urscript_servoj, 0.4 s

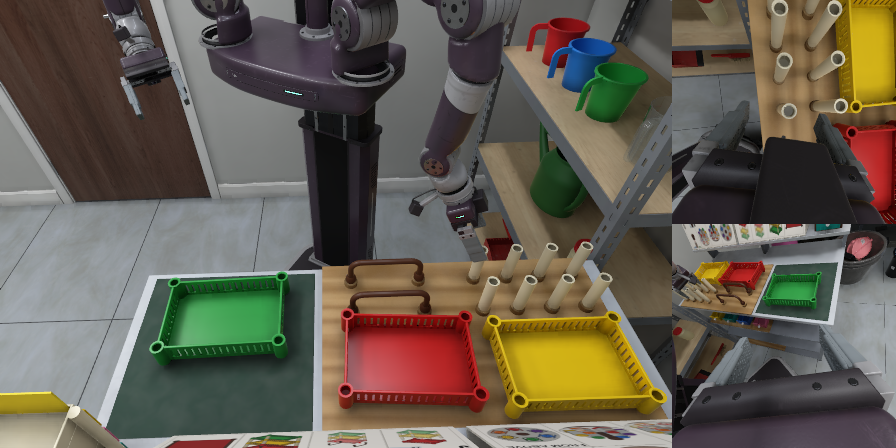R joints 53 18 34 131 70 53 3, 281 -204 325, 41 70 -59, 82 -56 -9, 94. L joints 65 39 50 102 29 -39 16, 137 516 133, -11 48 -87, 95 30 4, 94. Torso joints 888. Base. Camera 813 590 803, -59 -38 -71, -52 86 -3
servoj([0.9275, 0.3129, 0.6001, 2.2891, 1.2175, 0.9226, 0.0470]) # right
rq_move(0) # right
servoj([1.1397, 0.6798, 0.8718, 1.7826, 0.5004, -0.6777, 0.2802]) # left
rq_move(0) # left
set_torso([0.888])
set_base([0.000, 0.000, 0.0000])

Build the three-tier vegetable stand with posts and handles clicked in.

servoj([1.0992, 0.7016, 0.8416, 1.7813, 0.5679, -0.6544, 0.1953]) # left
set_base([0.000, 0.000, -0.0005])
